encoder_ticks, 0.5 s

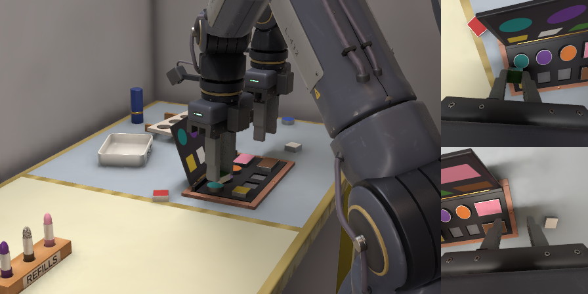R joints -8 28 -17 99 -15 53 -1, 466 -274 858, 0 0 -100, 6 -100 0, 41. L joints -40 52 -3 83 -16 59 40, 447 -80 849, 0 1 -100, -13 -99 -1, 24. Torso joints 420. Camera -68 796 1259, 48 -81 -34, -86 -51 2
1953,2362,1852,3175,1876,2648,2035,41,1598,2636,2014,2995,1861,2718,2503,24,420

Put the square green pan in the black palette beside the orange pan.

2051,2337,1818,3186,1896,2619,1978,41,1493,2760,1995,2843,1921,2761,2721,21,420
